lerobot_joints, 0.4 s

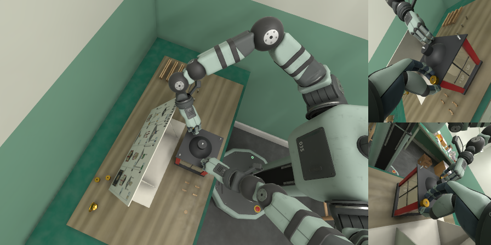R joints 122 20 25 79 -10 -69 -111, 496 -126 193, -3 6 -100, -54 84 7, 25, tips 13 21 105, 20 58 105, 5 58 106, -8 34 55. L joints 143 15 36 133 16 19 -26, 419 35 192, 5 -4 -100, -79 61 -6, 26, tips 12 -20 105, 20 -58 106, 5 -59 106, -8 -34 55. Torso joints 726. Base. Camera 572 147 880, -6 -38 -92, -100 -5 8
{"right_j1.pos": 122.5, "right_j2.pos": 20.4, "right_j3.pos": 25.2, "right_j4.pos": 78.9, "right_j5.pos": -9.5, "right_j6.pos": -69.2, "right_j7.pos": -110.9, "right_grip.pos": 31, "right_thumb_x.pos": 12.8, "right_thumb_y.pos": 20.8, "right_thumb_z.pos": 104.6, "right_index_x.pos": 19.7, "right_index_y.pos": 58.0, "right_index_z.pos": 105.1, "right_middle_x.pos": 4.9, "right_middle_y.pos": 58.0, "right_middle_z.pos": 105.7, "right_ring_x.pos": -8.2, "right_ring_y.pos": 33.6, "right_ring_z.pos": 54.9, "left_j1.pos": 143.2, "left_j2.pos": 14.7, "left_j3.pos": 35.6, "left_j4.pos": 133.2, "left_j5.pos": 15.8, "left_j6.pos": 19.0, "left_j7.pos": -25.5, "left_grip.pos": 32, "left_thumb_x.pos": 12.3, "left_thumb_y.pos": -19.9, "left_thumb_z.pos": 105.1, "left_index_x.pos": 20.0, "left_index_y.pos": -58.4, "left_index_z.pos": 105.7, "left_middle_x.pos": 5.4, "left_middle_y.pos": -58.6, "left_middle_z.pos": 105.8, "left_ring_x.pos": -8.1, "left_ring_y.pos": -33.8, "left_ring_z.pos": 55.2, "t1.pos": 726.4, "forward.pos": 0.0, "left.pos": 0.0, "turn_left.pos": 0.0}

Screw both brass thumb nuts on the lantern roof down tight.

{"right_j1.pos": 115.9, "right_j2.pos": 5.9, "right_j3.pos": 19.3, "right_j4.pos": 61.1, "right_j5.pos": -21.1, "right_j6.pos": -94.1, "right_j7.pos": -129.7, "right_grip.pos": 30, "right_thumb_x.pos": 12.9, "right_thumb_y.pos": 20.9, "right_thumb_z.pos": 104.6, "right_index_x.pos": 20.3, "right_index_y.pos": 57.6, "right_index_z.pos": 105.1, "right_middle_x.pos": 4.9, "right_middle_y.pos": 57.9, "right_middle_z.pos": 105.7, "right_ring_x.pos": -8.2, "right_ring_y.pos": 33.7, "right_ring_z.pos": 55.0, "left_j1.pos": 144.1, "left_j2.pos": -4.8, "left_j3.pos": 50.2, "left_j4.pos": 131.2, "left_j5.pos": 50.3, "left_j6.pos": 14.1, "left_j7.pos": 36.9, "left_grip.pos": 32, "left_thumb_x.pos": 12.1, "left_thumb_y.pos": -20.1, "left_thumb_z.pos": 105.0, "left_index_x.pos": 20.0, "left_index_y.pos": -57.7, "left_index_z.pos": 105.6, "left_middle_x.pos": 5.3, "left_middle_y.pos": -57.9, "left_middle_z.pos": 105.7, "left_ring_x.pos": -8.2, "left_ring_y.pos": -33.8, "left_ring_z.pos": 54.6, "t1.pos": 726.9, "forward.pos": 0.0, "left.pos": 0.1, "turn_left.pos": 0.0}
